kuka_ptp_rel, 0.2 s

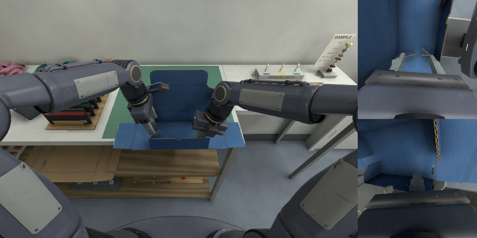R joints -4 23 16 106 -6 55 22, 403 -70 852, -6 34 -94, 1 -94 -34, 0. L joints -15 22 4 96 -10 63 -67, 447 94 896, 2 -22 -98, -100 0 -2, 65. Torso joints 367. Base. Head 0 49. Camera 48 -1 1378, 66 0 -75, 0 -100 0

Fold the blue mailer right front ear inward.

R: PTP_REL {A1 0.71, A2 0.50, A3 -0.21, A4 -1.18, A5 -0.07, A6 0.70, A7 -0.98}
L: GRIP(65.9)
